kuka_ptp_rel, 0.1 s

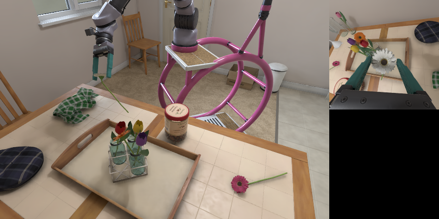R joints -49 39 -29 105 -72 -51 -75, 777 330 1082, 23 67 -70, 73 -60 -34, 68. Camera 747 1063 1435, -25 -75 -61, -95 31 1

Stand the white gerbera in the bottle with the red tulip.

PTP_REL {A1 -0.38, A2 -0.21, A3 0.76, A4 -0.42, A5 1.82, A6 -0.43, A7 -3.72}
GRIP(67.5)
